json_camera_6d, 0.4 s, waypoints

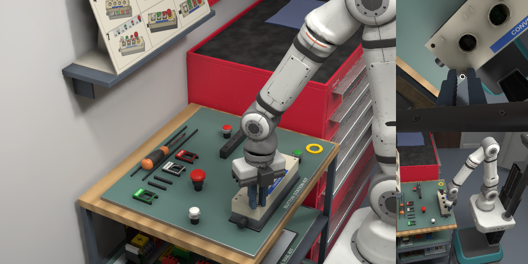R 137 160 1421, 2 84 55, 93 -22 29, 14. Base. Camera 1799, -3 -84 -54
{"arm": {"position": [0.137, 0.160, 1.421], "rotation": [-0.362, -0.505, 0.783, 0.932, -0.216, 0.291], "gripper": 0.014}, "base": [0.000, 0.000, 0.000]}

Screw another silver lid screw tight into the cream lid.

{"arm": {"position": [0.136, 0.160, 1.422], "rotation": [-0.768, -0.336, 0.546, 0.641, -0.429, 0.637], "gripper": 0.000}, "base": [0.000, 0.000, 0.000]}
